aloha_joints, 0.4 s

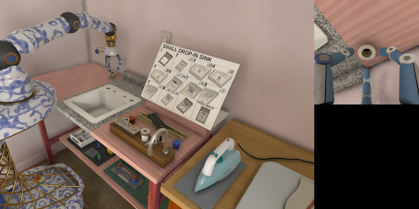R joints -11 71 6 40 -6 71 -13, 687 145 798, -1 -1 -100, 88 47 -1, 60, tips 0 -38 146, 33 19 146, -33 19 147. Torso joints 489. Base. Camera -181 -942 1340, 68 53 -51, 65 -76 6
[-0.196, 1.232, 0.102, 0.692, -0.106, 1.232, -0.227, 0.42, 0.000, -0.038, 0.146, 0.033, 0.019, 0.146, -0.033, 0.019, 0.147, 0.489, 0.000, 0.000, 0.000]

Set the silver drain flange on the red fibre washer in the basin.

[-0.195, 1.287, 0.100, 0.671, -0.108, 1.196, -0.230, 0.42, 0.000, -0.038, 0.146, 0.033, 0.019, 0.146, -0.032, 0.019, 0.146, 0.489, 0.000, 0.000, 0.000]
